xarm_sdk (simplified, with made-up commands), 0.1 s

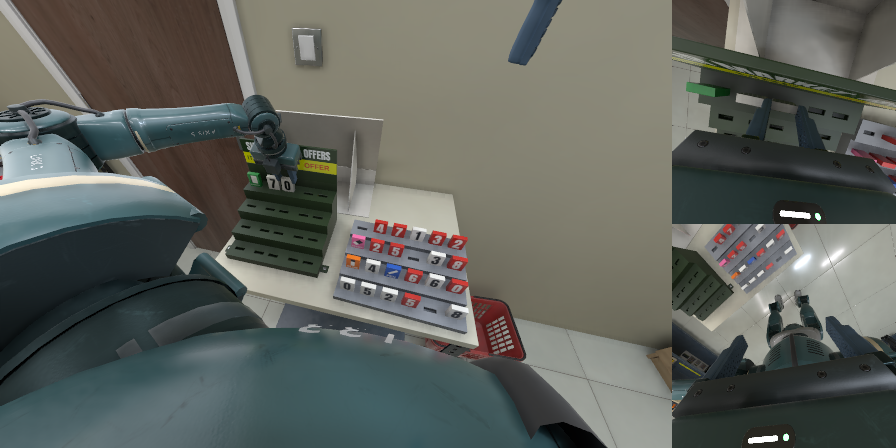R 288 -4 539, 0 0 -100, 0 -100 0, 110. L 434 479 182, 30 18 -94, 39 -92 -5, 35. Base. Head 37 47. Camera 93 47 559, 55 41 -73, 60 -80 0
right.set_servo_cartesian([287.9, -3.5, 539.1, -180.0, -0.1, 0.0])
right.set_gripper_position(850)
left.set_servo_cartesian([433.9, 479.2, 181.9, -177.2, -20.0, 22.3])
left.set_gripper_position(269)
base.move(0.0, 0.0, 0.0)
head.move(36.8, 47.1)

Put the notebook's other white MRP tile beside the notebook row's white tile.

right.set_servo_cartesian([288.3, -3.3, 539.0, -180.0, 0.0, 0.0])
left.set_servo_cartesian([433.9, 479.2, 179.9, -177.1, -19.9, 22.2])
left.set_gripper_position(346)
base.move(0.0, -0.1, 0.0)
head.move(36.6, 47.0)
